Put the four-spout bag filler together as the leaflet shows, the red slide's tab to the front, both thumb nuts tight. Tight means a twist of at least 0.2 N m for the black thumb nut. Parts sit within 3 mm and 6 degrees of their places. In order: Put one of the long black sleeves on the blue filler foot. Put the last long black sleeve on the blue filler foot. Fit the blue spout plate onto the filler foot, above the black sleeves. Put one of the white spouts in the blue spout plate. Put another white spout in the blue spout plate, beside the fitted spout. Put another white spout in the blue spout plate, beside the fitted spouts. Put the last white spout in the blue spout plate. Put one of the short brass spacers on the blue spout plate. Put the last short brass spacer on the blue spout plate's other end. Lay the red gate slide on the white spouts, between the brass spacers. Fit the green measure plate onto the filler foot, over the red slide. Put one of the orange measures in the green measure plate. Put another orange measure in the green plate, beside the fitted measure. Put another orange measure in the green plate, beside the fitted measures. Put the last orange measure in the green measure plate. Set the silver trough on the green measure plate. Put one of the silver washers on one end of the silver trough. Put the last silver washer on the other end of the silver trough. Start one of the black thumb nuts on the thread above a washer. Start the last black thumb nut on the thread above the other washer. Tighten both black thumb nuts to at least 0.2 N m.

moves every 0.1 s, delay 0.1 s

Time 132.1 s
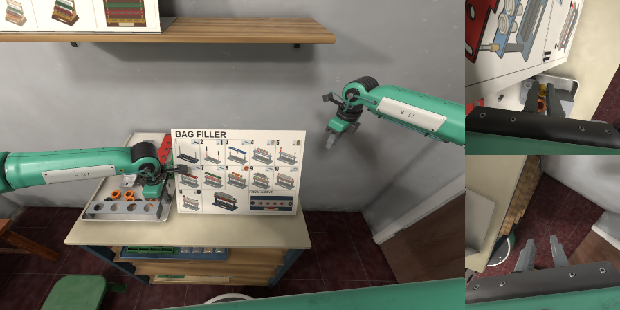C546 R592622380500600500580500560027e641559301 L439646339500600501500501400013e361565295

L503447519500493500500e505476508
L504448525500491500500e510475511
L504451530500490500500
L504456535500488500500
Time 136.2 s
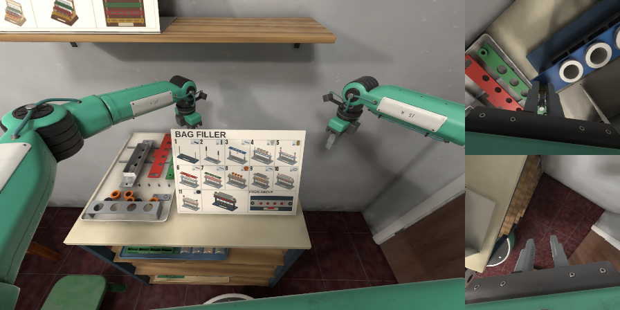C546 R592622380500600500580500560027e641559301 L456628401500600501569501428013e404561325

L499500498500500499510
L499500498500500499508
hold
hold
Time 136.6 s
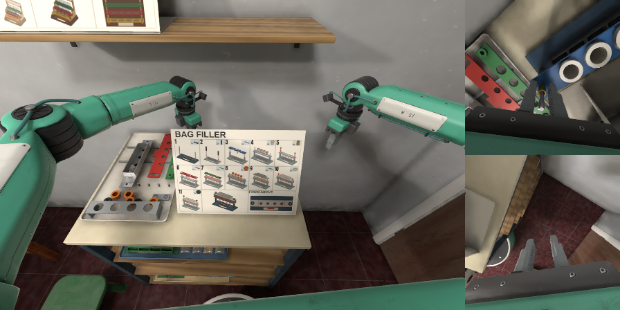C546 R592622380500600500580500560027e641559300 L456628401501600501569500428021e404561324

L499493499500500500533
L499483499
L498471499
L497463499
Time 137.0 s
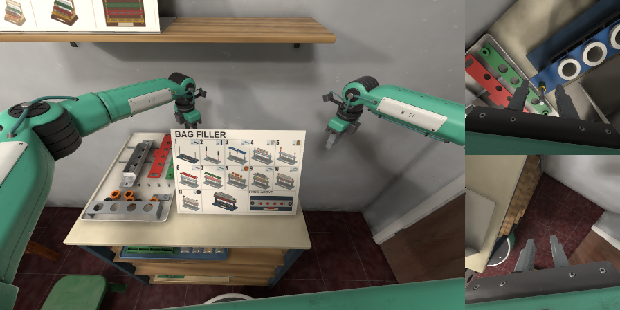C546 R592622380500600500580500560027e641559300 L456624401500600500569500428054e403559324

L490467499500504500500
L480480500500509500500
L473496500500512500500
L472507499500512500500
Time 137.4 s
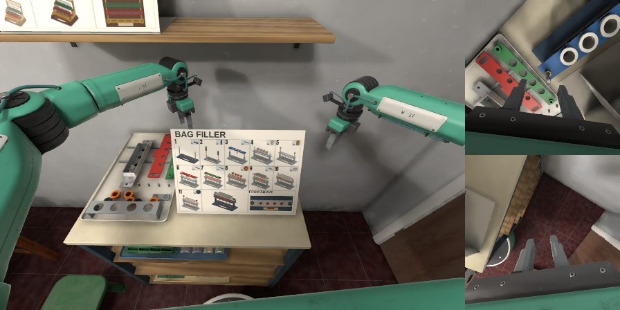C546 R592622380500600500580500560027e641559301 L451613402500600501563500422054e400554323

L471518499500513500500
L466527499500516500500
L461533499500518500500
L459534499500518500500
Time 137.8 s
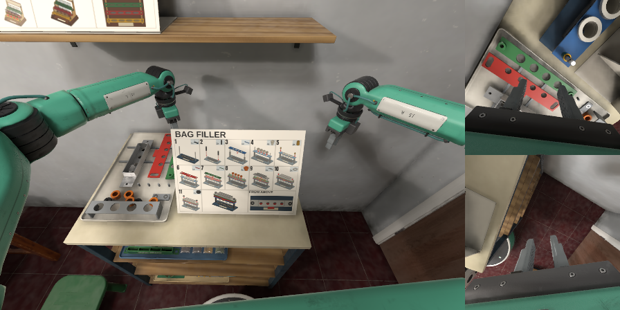C546 R592622380500600500580500560027e641559301 L437622402500600500545500410054e393557320

L459535499500518500500
L459535500500518500500
L460534500501518500500
L462532499501518500500
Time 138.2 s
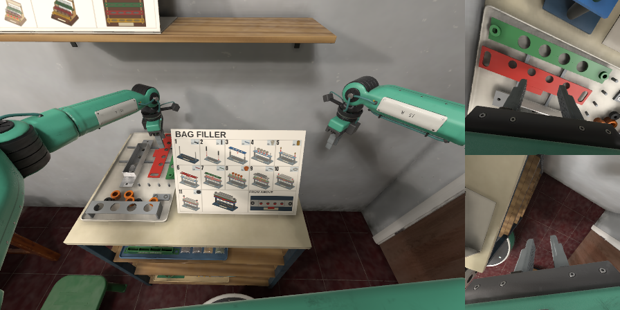C546 R592622380500600500580500560027e641559300 L421637402501600500519500402054e387565317

L468527499500514500500
L478520499500510500500
L489513499
L495505499501502501500
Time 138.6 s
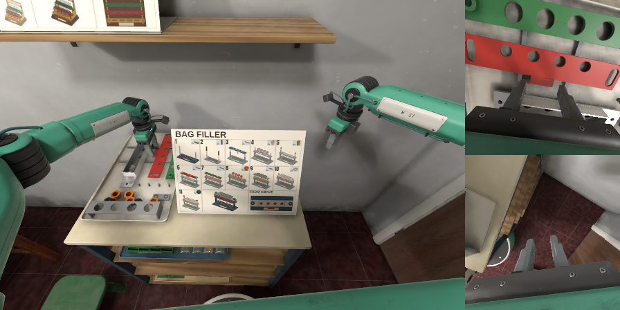C546 R592622380500600500580500560027e641559300 L409648402501600500501500400054e385571314

L499500498
hold
hold
L500503500
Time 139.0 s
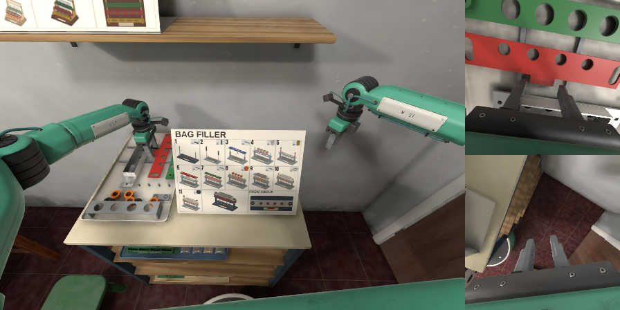C546 R592622380500600500580500560027e641559301 L408649402500600501500501400054e384572314

L500508500
L500509499
L500506499
hold
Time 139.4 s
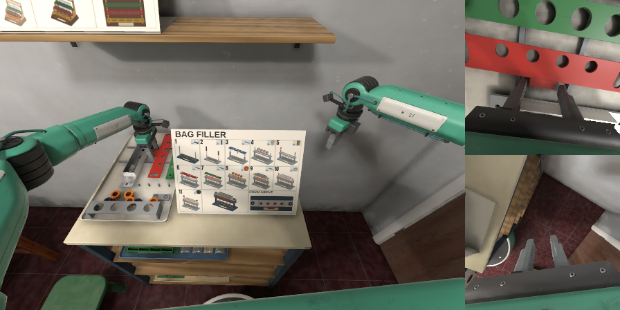C546 R592622380500600500580500560027e641559300 L408652402500600501500501400054e385574314

hold
L500499499500500500460
L499499499500500500460
L500499499500500500460
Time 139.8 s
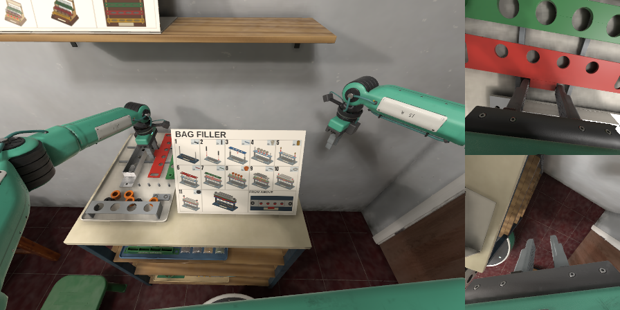C546 R592622380500600500580500560027e641559301 L409653403500600501500501400044e386574315

L499499499500500500490
L500499499500500500490
L500499498500500500490
L500499498
hold
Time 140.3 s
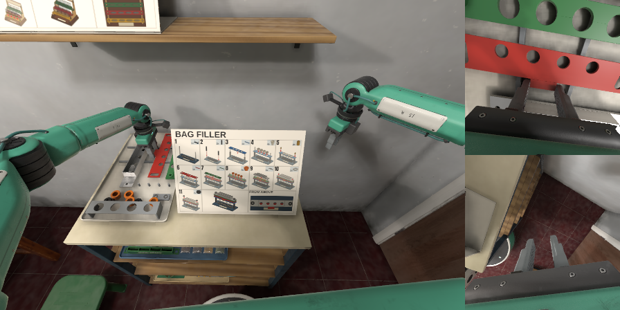C546 R592622380500600500580500560027e641559300 L409653403500600501500501400043e386574315

hold
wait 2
L501487499500499500500
L504474499500496500500e500485502
L510460498500489500500
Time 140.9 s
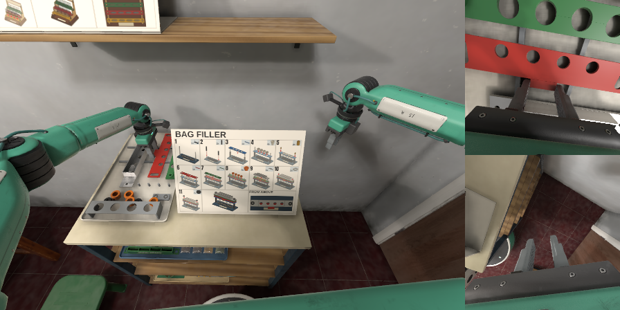C546 R592622380500600500580500560027e641559300 L409651402500600500500500400043e385573314

L517452497500483499500
L520446498500479499500
L521446497500478500500
L523448497500476500500
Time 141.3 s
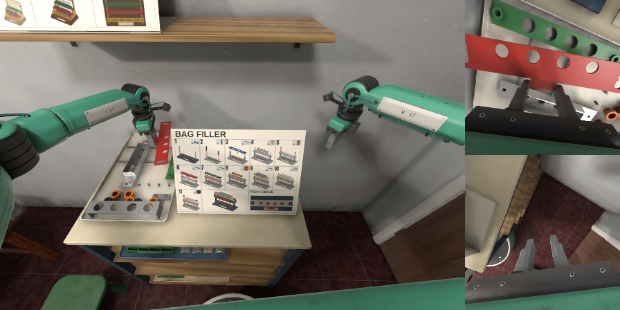C546 R592621380500600500580500560027e641559301 L415632402500600501522501403043e383563315

L525450498500475500500
L523459498499476500500
L521470499499478500500
L522485499500477499500
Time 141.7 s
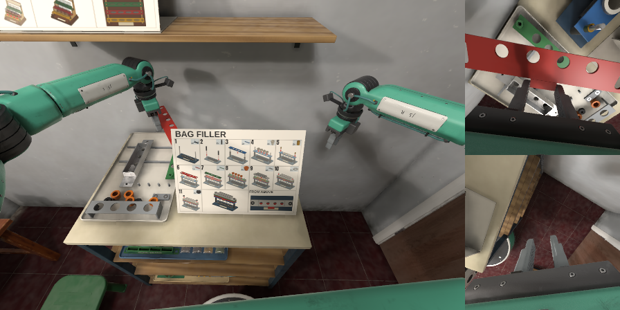C546 R592621380500600500580500560027e641559301 L425612402500600501555501416043e386553316

L526496499501473499500
L530501499500469500500
L533502499500467500500
L536502499500466500500
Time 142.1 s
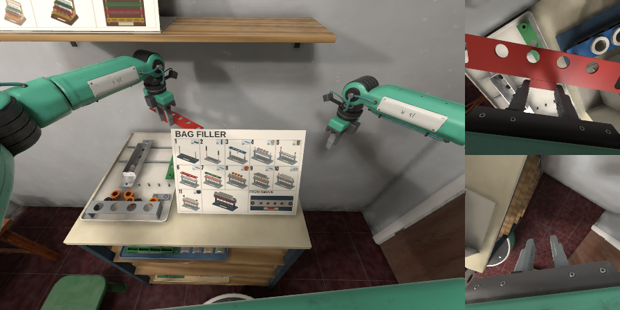C546 R592621380500600500580500560027e641559301 L436609402500600500583500444043e392551319

L539502498501467500500e526497511
L545502496501472500500
L552502493500479500500
L555503489500488499500
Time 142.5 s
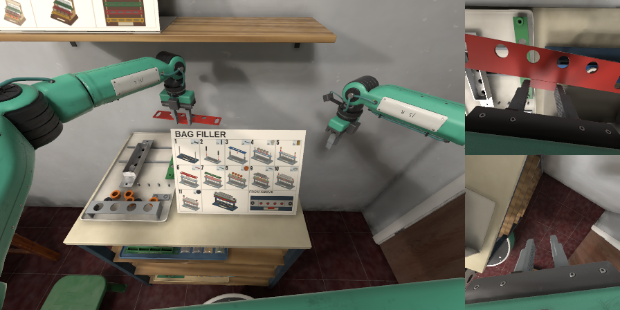C546 R592622380500600500580500560027e641559300 L453610401500600501599500487043e402550323

L554503485
L550502480
L545502476500500500500
L533502479
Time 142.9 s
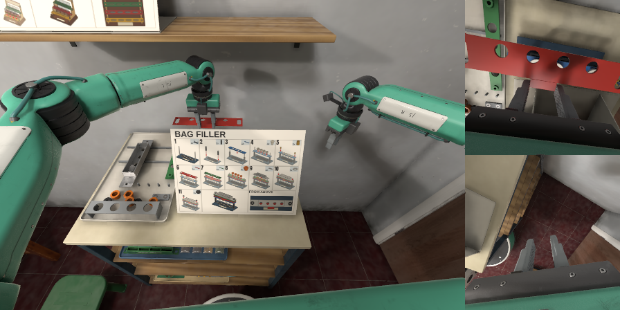C546 R592622380500600500580500560027e641559300 L476612396500600501600500498043e413550327

L520503486
L508502493
hold
hold
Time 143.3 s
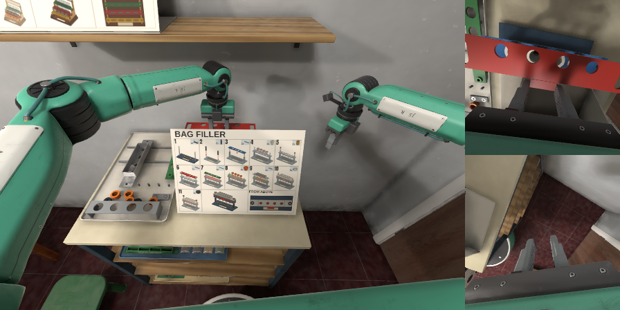C546 R592622380500600500580500560027e641559301 L486613390500600500600500498043e417550328

hold
hold
hold
L499505498
L500512498500499500500
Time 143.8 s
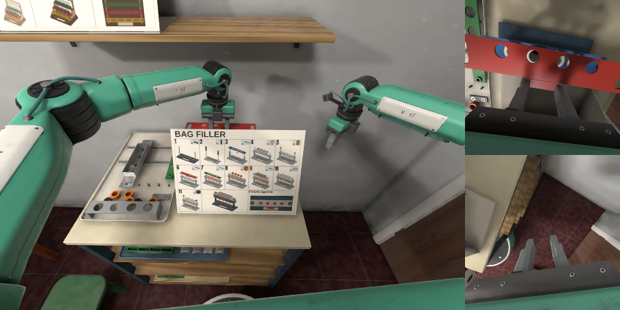C546 R592622380500600500580500560027e641559301 L486613390500600500600500498043e417550328

L500520499
L499524499
L498520499
L499512499501500500500
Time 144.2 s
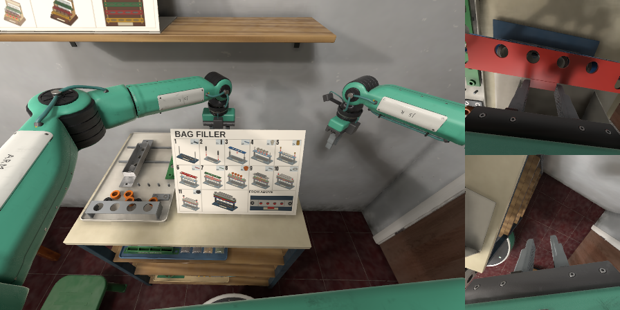C546 R592622380500600500580500560027e641559300 L486622390500600500600500499043e417555328

L499508498
L499506498
hold
hold
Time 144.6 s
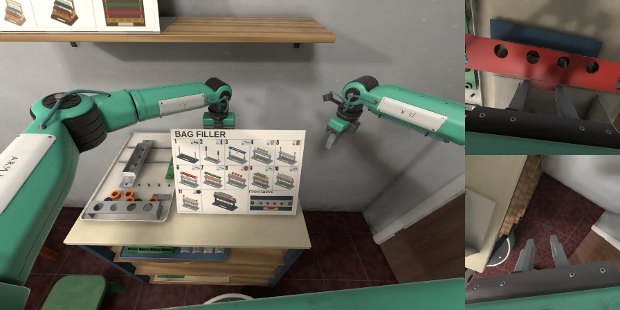C546 R592621380500600500580500560027e641559301 L486625390500600501600500499043e417557328

hold
hold
L499495499499500500500
L499489499498500500500
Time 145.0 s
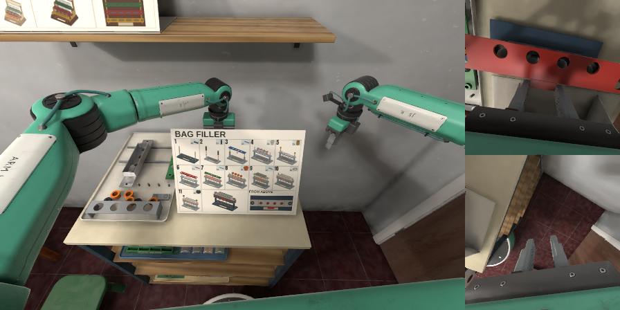C546 R592622380500600500580500560027e641559301 L486625390500600501600500499043e417557328

L499484499498500500500
L499482498498500500500
L499482498
L499483499498500500500
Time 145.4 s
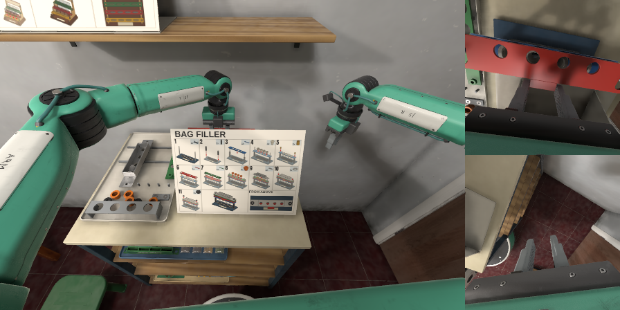C546 R592622380500600500580500560027e641559300 L486619390500600498600500499043e418555328

L498484499
L498485499499500500500
L499491499499500500500
hold
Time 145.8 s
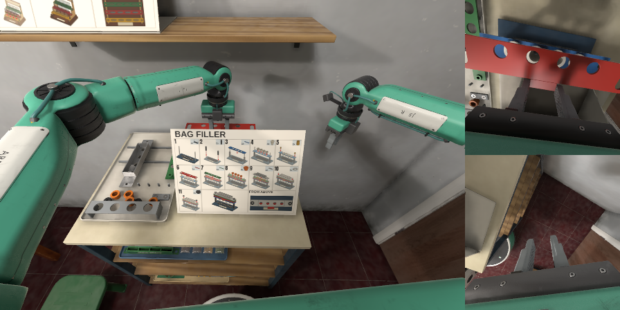C546 R592622380500600500580500560027e641559300 L486613390500600496600500499043e419552328

hold
hold
L499504498
L499511498500500500500
